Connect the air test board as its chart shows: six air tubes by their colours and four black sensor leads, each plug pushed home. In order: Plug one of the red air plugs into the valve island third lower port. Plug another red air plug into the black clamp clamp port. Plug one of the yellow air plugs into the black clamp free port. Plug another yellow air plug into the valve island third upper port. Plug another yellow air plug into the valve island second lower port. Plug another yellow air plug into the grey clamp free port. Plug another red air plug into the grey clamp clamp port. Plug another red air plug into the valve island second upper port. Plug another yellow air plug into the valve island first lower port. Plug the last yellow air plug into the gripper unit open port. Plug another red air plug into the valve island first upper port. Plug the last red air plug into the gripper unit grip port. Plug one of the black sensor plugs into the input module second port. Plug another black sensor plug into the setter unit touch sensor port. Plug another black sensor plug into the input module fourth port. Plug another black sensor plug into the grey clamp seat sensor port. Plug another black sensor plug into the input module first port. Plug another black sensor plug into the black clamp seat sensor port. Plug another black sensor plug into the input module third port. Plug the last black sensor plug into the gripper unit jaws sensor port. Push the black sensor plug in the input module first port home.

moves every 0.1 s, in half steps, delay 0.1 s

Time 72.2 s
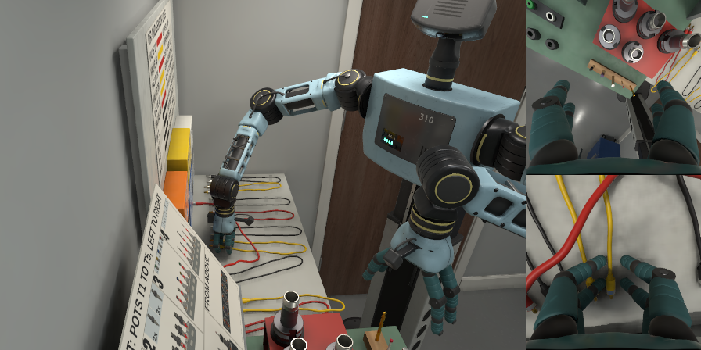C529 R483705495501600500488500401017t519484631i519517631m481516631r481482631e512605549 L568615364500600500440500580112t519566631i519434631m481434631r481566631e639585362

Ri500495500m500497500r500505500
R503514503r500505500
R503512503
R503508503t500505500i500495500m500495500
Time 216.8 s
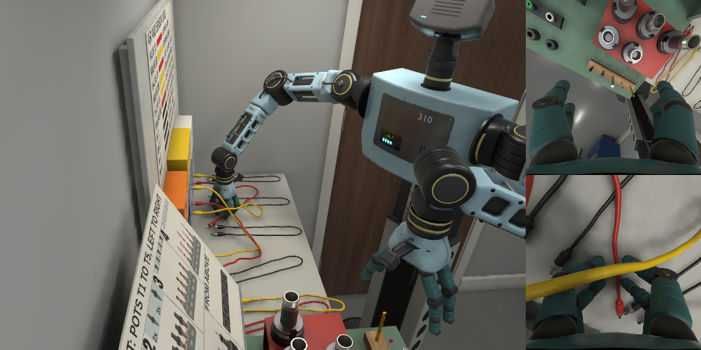C529 R478705542502600502577500436023t519480631i519519631m481519631r481481631e523597571 L567615364500600500440500580112t519566631i519434631m481434631r481566631e639585362

hold
hold
hold
R491500498500520500500
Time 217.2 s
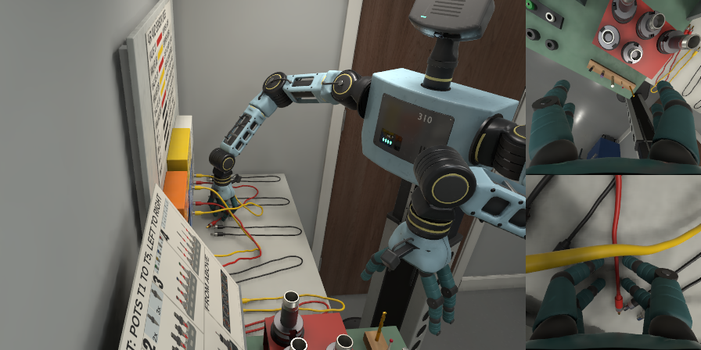C529 R477705540502600502577500437023t519480631i519519631m481519631r481480631e523598571 L567615364500600500440500580112t519566631i519434631m481434631r481566631e639585362

R483500495500538500500
R474498493500552500500
R471498493500556500500e487512481
R468498494500554500500
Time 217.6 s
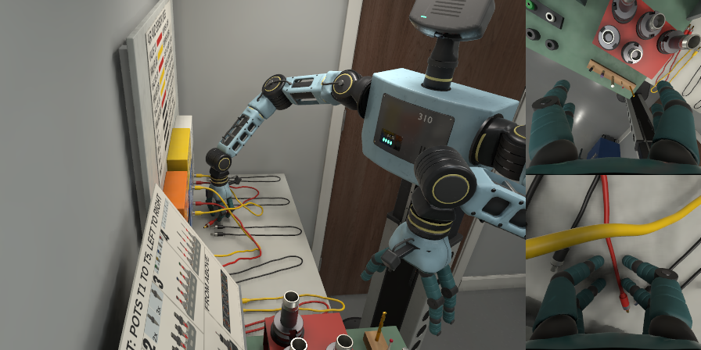C529 R474705539502600501562500421023t519480631i519519631m481519631r481481631e522599569 L567615364500600500440500580112t519566631i519434631m481434631r481566631e639585362

R467498492502548501500
R467498492502542501500
R470498495502534501500
R479498497499522502500
